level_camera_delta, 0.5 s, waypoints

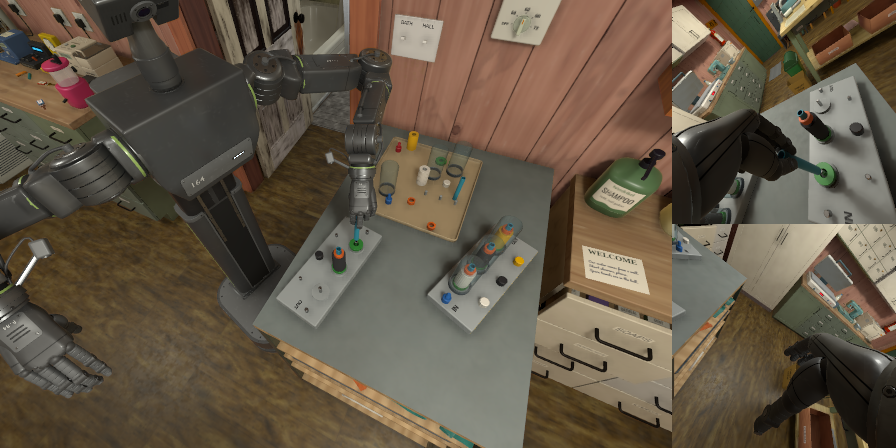R -402 477 110, 0 100 0, 75 0 -67, 81, tips 13 -10 103, 18 89 104, 3 90 105, -11 90 102, -24 88 86. L 27 622 453, 0 100 0, 3 0 100, 5, tips 13 -29 104, 20 -43 105, 5 -49 105, -9 -36 47, -18 -35 43. Base. Camera 1651, -3 81 58, 100 4 0

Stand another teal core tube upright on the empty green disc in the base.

R500500500t500500500 L501500502500500500495t499488496i500503499m500509496r500500500l500500500 B500500500
